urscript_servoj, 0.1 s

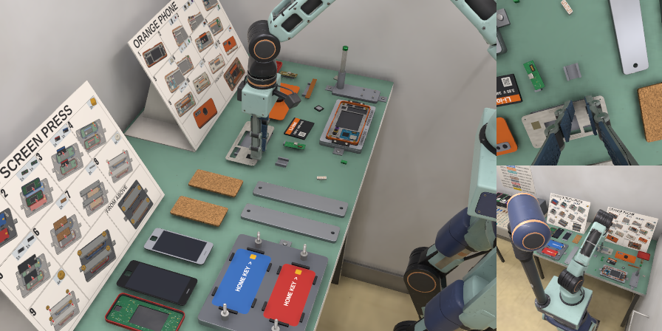R joints 15 48 24 94 -27 44 23, 565 18 30, 1 -1 -100, 2 100 -1, 25. Torso joints 400. Base. Camera 233 1107 933, 24 -73 -64, -94 -33 2
servoj([0.2557, 0.8432, 0.4172, 1.6349, -0.4754, 0.7611, 0.4010])
rq_move(209)
set_torso([0.400])
set_base([0.000, 0.000, 0.0000])

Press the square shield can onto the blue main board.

servoj([0.2634, 0.8280, 0.4254, 1.6418, -0.4637, 0.7686, 0.3917])
set_torso([0.399])
set_base([0.000, 0.000, -0.0001])
